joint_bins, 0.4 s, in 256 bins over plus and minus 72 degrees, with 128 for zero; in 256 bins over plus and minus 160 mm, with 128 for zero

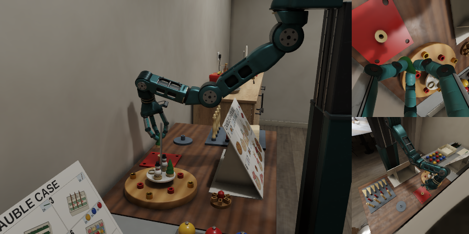R joints 2 44 64 -25 -107 -127, 554 -34 143, -31 21 -93, -33 89 32, 12, tips 0 -14 152, 12 7 152, -12 7 153. Torso joints 676. Base. Camera 341 1203 612, 11 -95 -29, -99 -11 -1

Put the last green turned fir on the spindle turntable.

103 130 133 121 131 107 0 128 128 128 128 128 128 128 128 128 128 128 128 128
